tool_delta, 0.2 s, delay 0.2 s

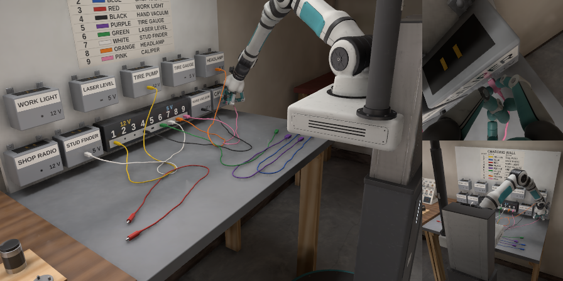R 46 451 1698, -42 83 37, 62 56 -55, 39, tips 0 28 99, 14 4 144, 16 22 109, -16 22 108, -11 5 142. Base. Camera 526, -2 36 93, 100 5 0

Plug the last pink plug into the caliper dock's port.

R501496500501500500501t500500501i488496495m500500500r500500500l511495495 B500500500
